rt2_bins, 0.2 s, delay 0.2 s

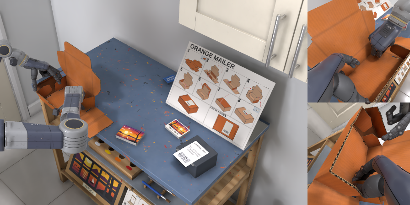R 594 -70 801, 41 -7 -91, 23 97 3, 0, tips 16 38 125, 23 53 126, 6 50 123, -10 43 56, -22 42 51. L 542 85 874, -4 -32 -95, -86 50 -13, 94, tips 15 8 124, 23 -102 125, 7 -102 125, -10 -40 66, -22 -39 59. Base. Camera -202 -1172 2039, 56 48 -68, 65 -76 0

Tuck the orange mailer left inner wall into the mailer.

0 128 128 128 128 128 128 255 128 128 128 128 128 128 128 128 128 128 128 128 128 128 128 125 135 130 108 114 143 4 128 128 128 128 128 128 128 128 128 128 128 128 128 128 128 128 128 128
